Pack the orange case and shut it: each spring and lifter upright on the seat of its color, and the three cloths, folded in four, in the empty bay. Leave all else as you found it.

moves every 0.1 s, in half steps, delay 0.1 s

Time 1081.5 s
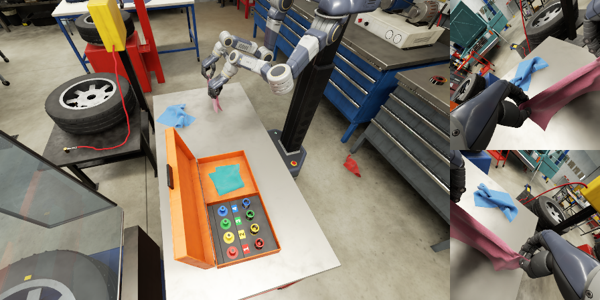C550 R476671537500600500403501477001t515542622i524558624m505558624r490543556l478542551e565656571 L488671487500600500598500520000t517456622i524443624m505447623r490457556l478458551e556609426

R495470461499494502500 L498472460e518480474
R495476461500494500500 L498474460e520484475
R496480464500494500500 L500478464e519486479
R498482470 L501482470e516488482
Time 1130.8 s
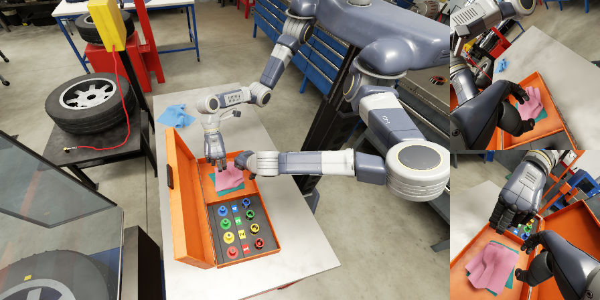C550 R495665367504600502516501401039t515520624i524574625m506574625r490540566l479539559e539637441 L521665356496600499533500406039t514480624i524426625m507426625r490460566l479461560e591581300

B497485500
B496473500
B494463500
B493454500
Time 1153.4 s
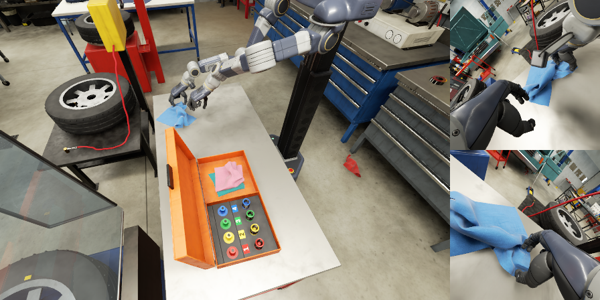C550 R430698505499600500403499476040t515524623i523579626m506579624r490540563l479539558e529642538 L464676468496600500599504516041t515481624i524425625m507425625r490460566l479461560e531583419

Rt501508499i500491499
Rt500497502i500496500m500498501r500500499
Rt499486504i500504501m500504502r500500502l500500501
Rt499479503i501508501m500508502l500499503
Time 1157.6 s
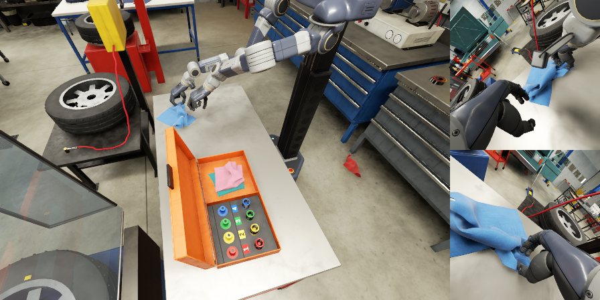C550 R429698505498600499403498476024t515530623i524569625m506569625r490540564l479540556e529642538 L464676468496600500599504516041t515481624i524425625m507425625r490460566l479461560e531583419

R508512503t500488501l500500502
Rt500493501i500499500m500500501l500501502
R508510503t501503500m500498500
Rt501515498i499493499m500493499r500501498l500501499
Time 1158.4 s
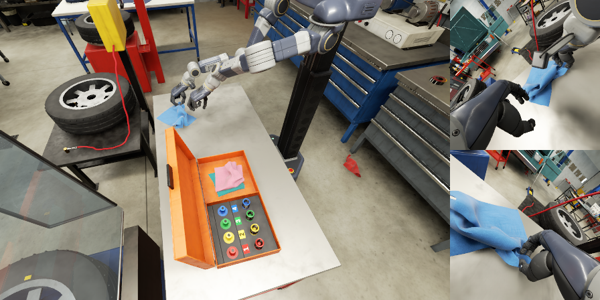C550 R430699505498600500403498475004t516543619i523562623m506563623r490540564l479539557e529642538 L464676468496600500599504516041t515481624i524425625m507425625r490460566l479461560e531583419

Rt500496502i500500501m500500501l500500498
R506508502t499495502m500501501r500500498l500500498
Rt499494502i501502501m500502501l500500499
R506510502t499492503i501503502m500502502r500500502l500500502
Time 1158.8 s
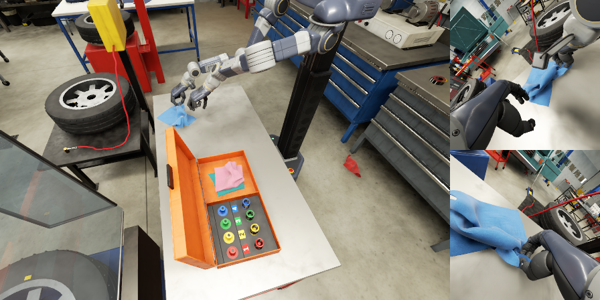C550 R429699505498600499403498476003t516542620i523560623m506561623r490540561l479539554e529642538 L464676468496600500599504516041t515481624i524425625m507425625r490460566l479461560e531583419

Rt499490503i501504502m500503502
Rt499493503i501505502r500501506l500500505
Rt500499501i500502501m500500501r500501504
Rt501509498i500497499m500496499r499501500l500500501
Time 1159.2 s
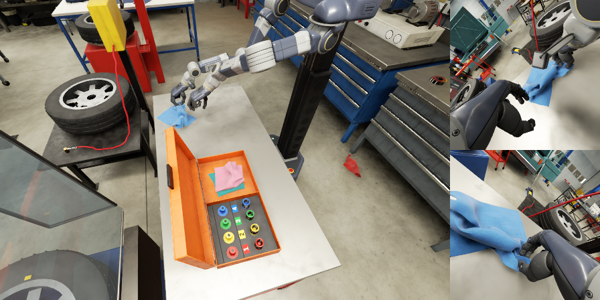C550 R429699505498600499403498476011t515536622i523561624m506562624r491540563l479539557e529642538 L464676468496600500599504516041t515481624i524425625m507425625r490460566l479461560e531583419

Rt502516495i499492498m500492497r500500497l500500497
Rt502515495l501500497
R506508502t502514494i499493498m500493497r500500497
Rt502514494i499493498m500493497r500500497l501501498
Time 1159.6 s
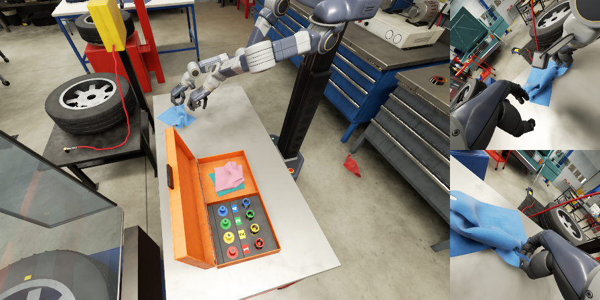C550 R429699505498600499403498476001t515543621i523558624m506559623r490540563l479539556e529642538 L464676468496600500599504516041t515481624i524425625m507425625r490460566l479461560e531583419

Rt502515493i499492497m500492497l500500498
R508510503r500500497l500500498
Rt502516493m499492497l500500498
Ri499491497r500501497l500501498
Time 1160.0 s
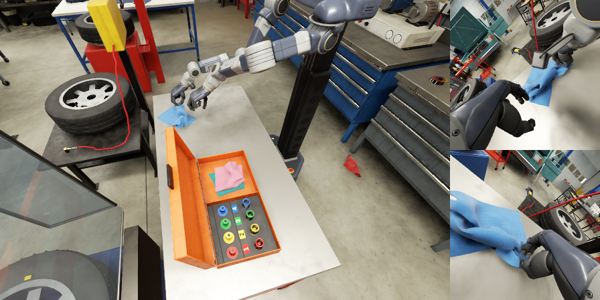C550 R429699505498600499403498476000t516543621i523558624m507558623r490540560l479540554e529642538 L464676468496600500599504516041t515481624i524425625m507425625r490460566l479461560e531583419

R506510502l500501498
Rm500492497
Rr499501499l500501499
hold
Rt502517493r499501499
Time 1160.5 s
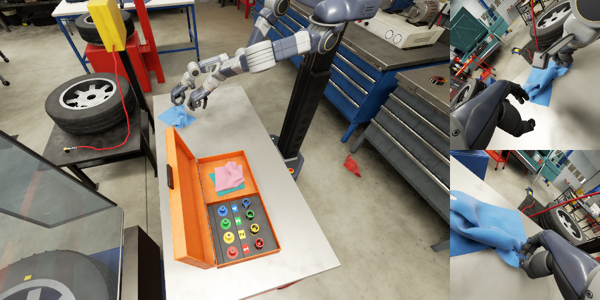C550 R429699505498600499403498476000t516543622i524558624m507557624r490542556l478541551e529642538 L464676468496600500599504516041t515481624i524425625m507425625r490460566l479461560e531583419

Rr500501499
Rm499492496r500502499
R506510502m499491496
Ri498490497
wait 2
R508502503t502518492m499491496
R511492509
R514482518
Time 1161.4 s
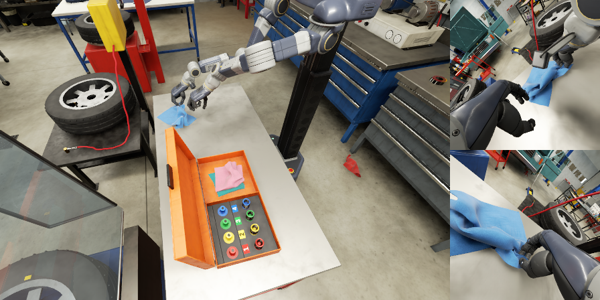C550 R430698506499600500403499476000t516543622i524557624m506557624r490543556l478542551e530642538 L464676468496600500599504516041t515481624i524425625m507425625r490460566l479461560e531583419

R516472528500504500500m500491496
R522472537500508500500i498490497
R523474538500508503500
R525480540500508503500i498490496
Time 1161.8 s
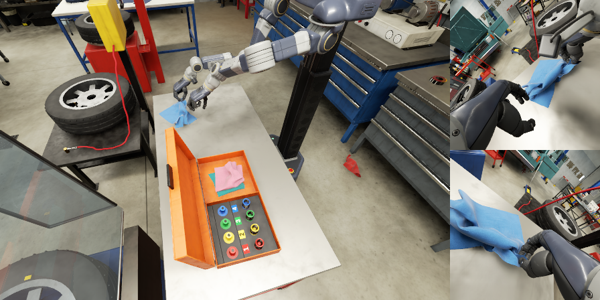C550 R434693512498600500402498479000t516543622i523557625m506556624r490543556l478542551e534646540 L464676468496600500599504516041t515481624i524425625m507425625r490460566l479461560e531583419

R526484538500510500500t502519492i498489496m499490496
R528486539500510500500
R530488536500510503500
R530492533500508503500
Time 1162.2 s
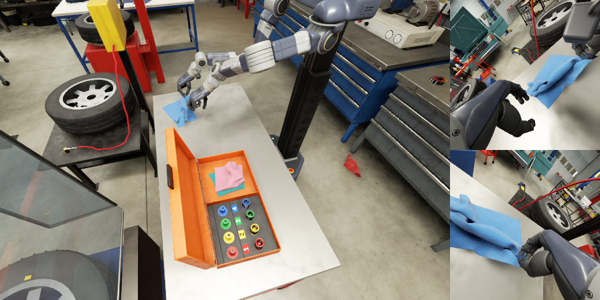C550 R439690521497600500401497486000t516543623i523557625m505556624r490543556l478542551e541650544 L464676468496600500599504516041t515481624i524425625m507425625r490460566l479461560e531583419

R526494528500508500500t502520491
R520494523500506500500
R515496517500504500500
R510498510m501490495
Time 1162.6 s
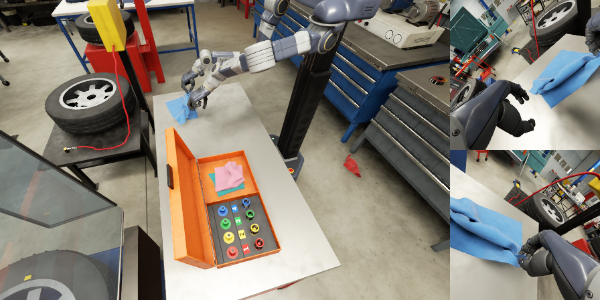C550 R444689526496600500400496491000t516544623i523557625m505556624r490543556l478542551e547653546 L464676468496600500599504516041t515481624i524425625m507425625r490460566l479461560e531583419

R505498504
Ri498488496m500490495
hold
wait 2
R503498500502498501500t501521490m500489495 L499504504t500499500i500501500m500501500
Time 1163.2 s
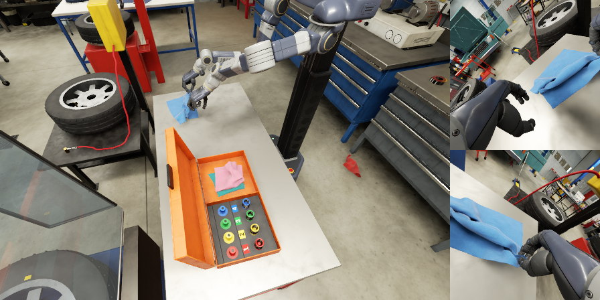C550 R445689527496600500400496492000t517543623i524557625m506556624r490543556l478542551e548653547 L464676468496600500599504516041t515481624i524425625m507425625r490460566l479461560e531583419

R503498500502494501500 L496510512499502502500t500495500i499502500m500502500
R502500501500490500500 L491516518t500497500i500503500m500503500
R502500501497488500500i497488495 L490520523500504503500t500493499r500500499l500500499
R502498501499486502500 L490520523500504503500t500498500i500502500m500503500r500500501l500499500
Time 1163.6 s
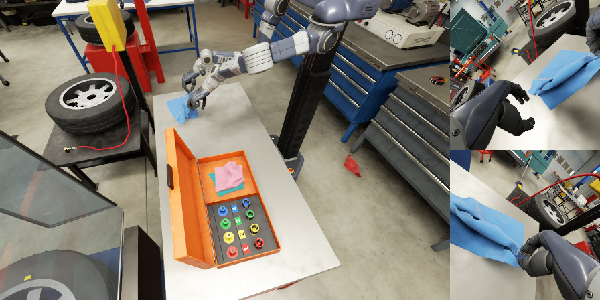C550 R445689527496600500401496487000t517543623i524557625m507555625r490543556l478542551e548653547 L462679471496600499599504515035t515478624i524428625m507427625r490460566l479461560e530585421

R502498501500486500500 L490520523500504503500t500496500r500500499l500499500
R502498501500486500500 L488520521t501490498i499506499m500505499r500500498l500500498
R502498501500486500500 L490522520500502503500t500497500i500504500m500504500r500500501l500501500e489518527
R502498501500486500500 L488526519499502504500t499498500i500504500m500504500r500500501
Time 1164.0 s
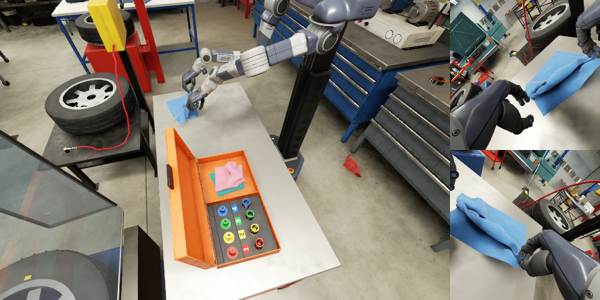C550 R445689527496600499403496476000t517543623i523557625m507555625r490543556l478542551e547653548 L459684476494600499599506512024t516471623i523431625m507431625r490460565l478461558e528590425

R502498501500486500500 L486532517499502504500t499501502i500502501m500504501
R502500501500486500500 L486536515499502504500t499499501i500504501m500504501
R502498501500488500500 L487536513499500504500t500497500i500504500m500504500
R503498500500488500500 L490532510499500504500t500495499m500503499l501499500
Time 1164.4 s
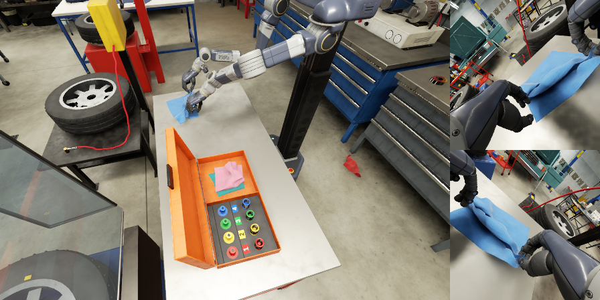C550 R445689527496600499406496466000t517543623i523557625m507555625r490543556l478542551e546653549 L456691479491600499599509511020t515471625i523435626m506436626r490460566l478461559e527596431

R503498500500490500500 L493528505t501488497i499506498m500506498r500500497l501499498
R503498500500492500500 L498522503t500497499i500502499m500502499r500500499l500499500e499516517
L499516502t501494498i500504499m500504499r500500498l500500499e497510513
R502498501500498500500 Lt499506502i501498501m500497501r500500502l500500501e499506507
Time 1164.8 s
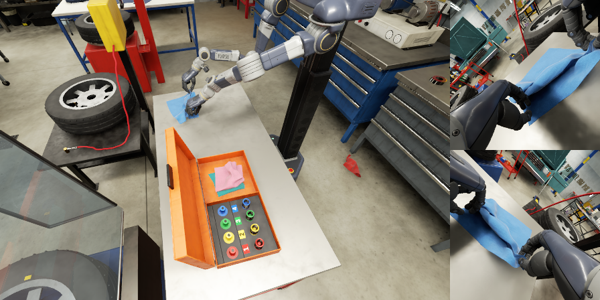C550 R445689527496600499409496460000t517543623i523557625m507555625r490543556l478542551e545652549 L454697481490599499599510511007t515463623i523440624m507441624r490460565l479460558e527602435

hold
L501498498l500500501
hold
hold
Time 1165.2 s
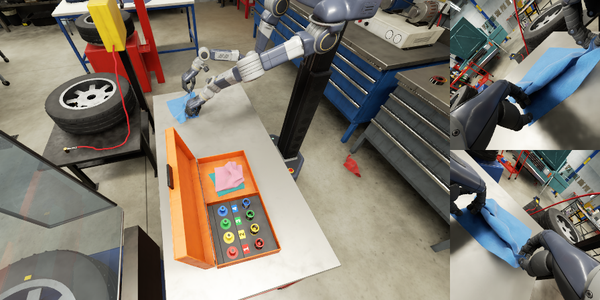C550 R445689527496600499409496459000t517543623i523557625m507555625r490543556l478542551e545652550 L454698481490599499599510511014t515468625i524438625m507438625r490460566l479461559e527602436

hold
L503500500
L503504500
L501508498502500501500
L503510500t501501500
R501500498 Lt501504500i500497500m500498500
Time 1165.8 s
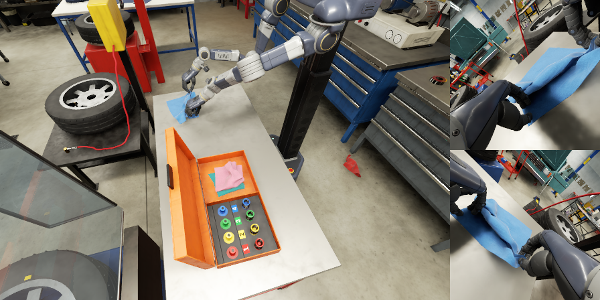C550 R445689527496600499409496459000t517543623i523557625m507555625r490543556l478542551e545652550 L453698481489599499599511511014t514467624i524438625m507438625r490460566l478461559e527603436

L501508498499500502500t501505500
L500506500499500504500t501508500i500495500m500495500
L500506500t501509500i500497500
L501506498t502511501i500495500m500495500
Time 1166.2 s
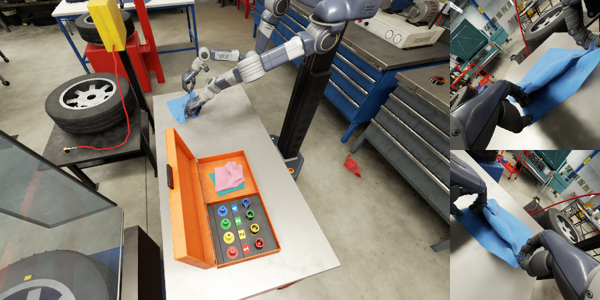C550 R445689527496600499409496459000t517543623i523557625m507555625r490543556l478542551e545652549 L453698481488599499599512511020t514470623i524434625m507435625r490460566l478461559e527603436

L500504500500500500500t502511501m500496500
L500504500500500497500t501514501i500495500m500495500
L500506500t501514501
L498506499t501515501i500495500m500495500
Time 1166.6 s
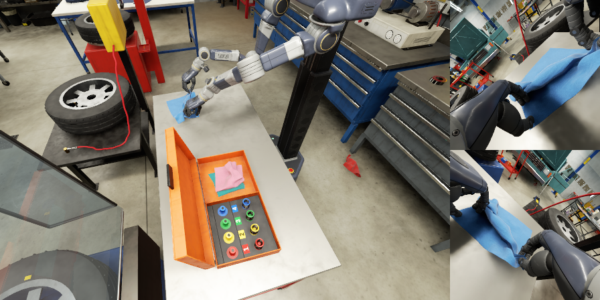C550 R445689527496600499409496459000t517543623i523557625m507555625r490543556l478542551e545652549 L452698480489599499599511511032t516477623i524429625m507429625r490460566l478461559e527603436

L500508500501500498500t500513501i500496500
L500508500t500514501i500494500m500495500
L500506500500500497500t500513501i500496500m500496500
L500506500t500514500i500495500m500494500
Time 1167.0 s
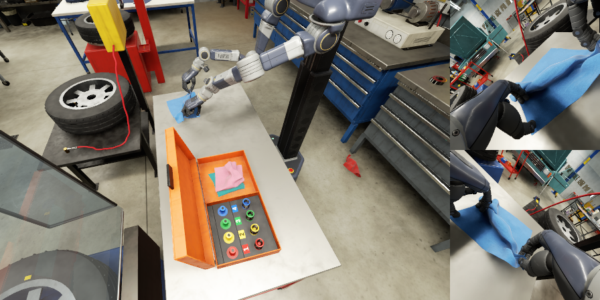C550 R445689527496600499409496459000t517543623i523557625m507555625r490543556l478542551e545652549 L451698480490600500599510511047t516486624i524424625m507424625r490460566l478461559e526603437

L500508500501500498500t500511500i500496500
L500508500501500498500t500510500i500495500m500495500
L500508500500500497500i500496500
L500506500500500497500t500506500i500495500m500496500
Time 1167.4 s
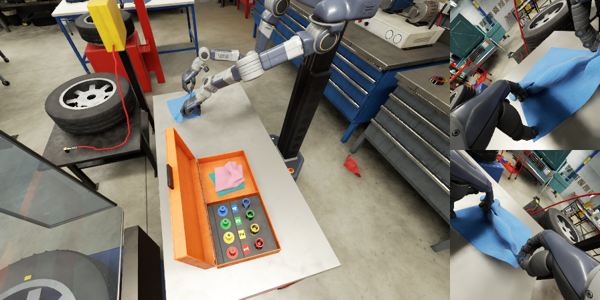C550 R445689527496600499409496459000t517543623i523557625m507555625r490543556l478542551e545652549 L450698480493600500599507511063t515497624i524418625m507418625r490460566l478461559e526603438

L500508500500500497500t500503500i500497500
L498508499501500496500t501501500
L501508498501500496500t500492501i500505500m500504500r500500499
L501506498500500497500t501481501i499509500m499509499r500500497l501500498
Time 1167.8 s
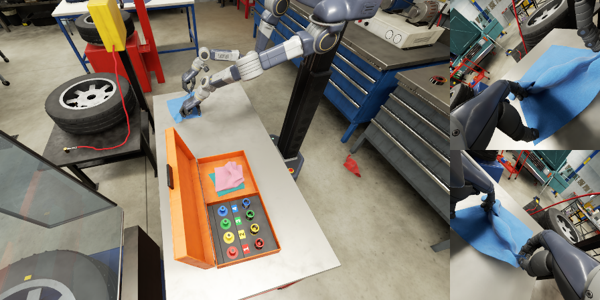C550 R445689527496600499409496459000t517543623i523557625m507555625r490543556l478542551e545652549 L449698480497600500599503511070t515500624i524415625m507415625r490460566l478461559e526603439

L503506500t501471499i499513499m499513498
L501506498500500500500t502473498i499511499m499511498r500500497l501500497
Lt501484498i500509499m500508499r500500497
Li500507500m500507500r500500497l501500498
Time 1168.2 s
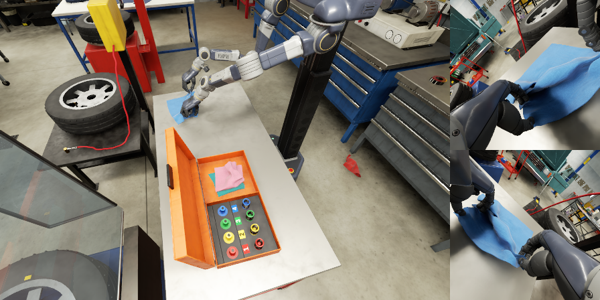C550 R445689527496600499409496459000t517543623i523557625m507555625r490543556l478542551e545652549 L450699480499600501599501511030t516474623i523429624m506428623r490460563l479461557e526603440

Lt500501500i500505500r500500497l500500498
L504504501t500503501m500503501
Lt500507501i500496500m500496501r500499500l501500500
Lt499514502i501488501m501488502r500499504l500500503
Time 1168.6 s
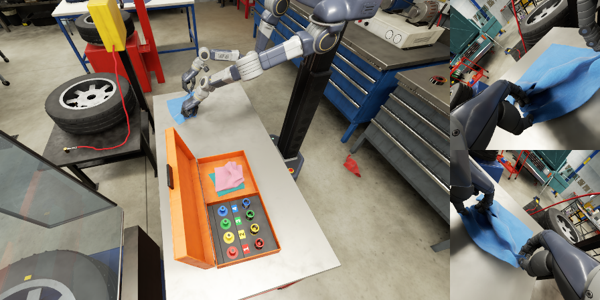C550 R445689527496600499409496459000t517543623i523557625m507555625r490543556l478542551e545652549 L449699480498600500599502511023t516472623i523434624m506434624r490460560l479460555e526603440

Lt499517501i501483501m501483501r500500504
Lt500517501m500485501r500501503l500500503
Lt500514500m500489500r500500502l500500502
Lt501511500m500493500r500500502l500500502
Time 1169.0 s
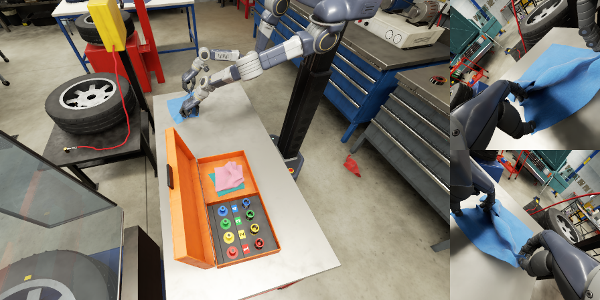C550 R445689527496600499409496459000t517543623i523557625m507555625r490543556l478542551e545652549 L449698480498600500599501511054t515487624i524418625m506418625r491460564l479461558e526603440

Lm500495500
Lt501503500i500501500m500499500
Lt501491500i500503500m500502500
L504508501t501481500i499507500m500508500r500499498l500500498
Lt502471497i499511499m500512499r500500497
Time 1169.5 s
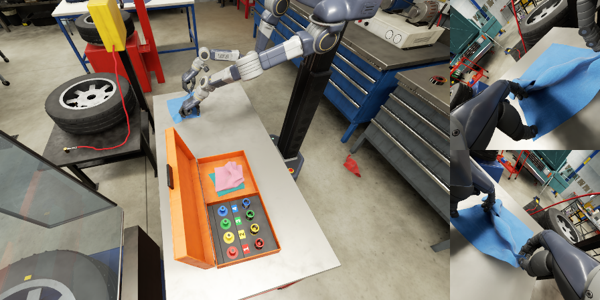C550 R445689527496600499409496459000t517543623i523557625m507555625r490543556l478542551e545652549 L449698480499600500599501511063t515493624i524418625m506413625r491460566l479461559e526603440

L504508498t502471495i499512498m500513498l501500497
Lt502481496i499510498m500510498r499500497
Lt500494499m500506500
Lt499505502i500500501m500500501r500500499
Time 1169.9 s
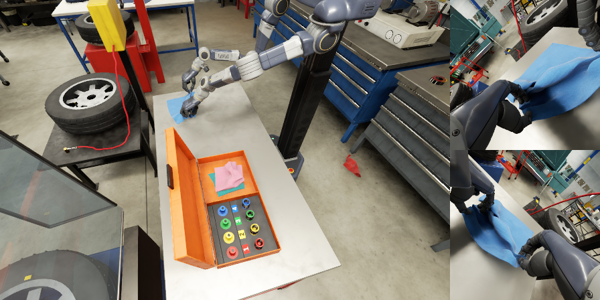C550 R445689527496600499409496459000t517543623i523557625m507555625r490543556l478542551e545652549 L449699480498600501599502511019t517463620i523430624m506427623r490460563l479461557e526604440

Lt499516504i501493502m500495502r500500502l500500502
Lt499521504i501490502m500492502r500501503l500500503
Lt499520503i501489502m500492502r500500502l500500502
Lt499519502i501492501m500494501r500500502l500500502
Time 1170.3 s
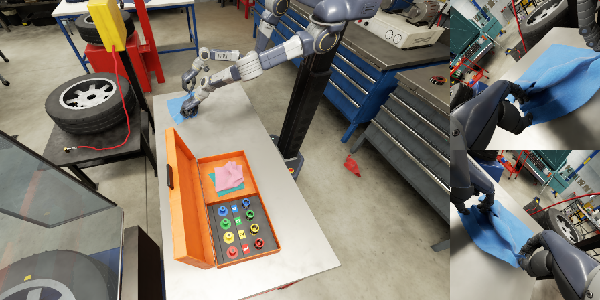C550 R445689527496600499409496459000t517543623i523557625m507555625r490543556l478542551e545652549 L449699480498600501599502511030t516471623i523427625m506425624r490460564l479461558e526603440

Lt499516501i500497500
Lt499515500i500500499
L507508501t500510500i500503499m500502500
Lt501500500i500501500m500501500
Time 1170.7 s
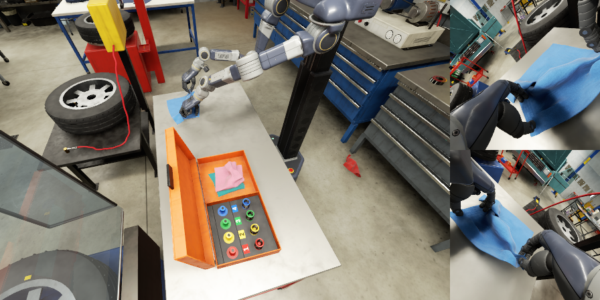C550 R445689527496600499409496459000t517543623i523557625m507555625r490543556l478542551e545652549 L449698480499600501599501511050t515486624i524421625m506420625r490460565l479461560e526603440

Lt501486499i500504500m500504499r500499499l500500498
Lt502475497i499508499m500508498r500500497
L503508500t503470494i499512498m500511497l501500497
Lt502476494i499511498m500510497r500500497
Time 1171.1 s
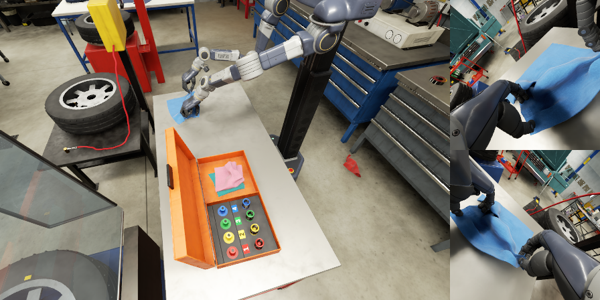C550 R445689527496600499409496459000t517543623i523557625m507555625r490543556l478542551e545652549 L450698480499600501599501511038t515478623i523425625m506425624r490460564l478461558e526603440

L503506500t501490497m500507499r500500497l501499498
Lt499501502i500502501m500503501l501500498
Lt499507504m500500502r500500497l500500498
Lt499508504l500500498
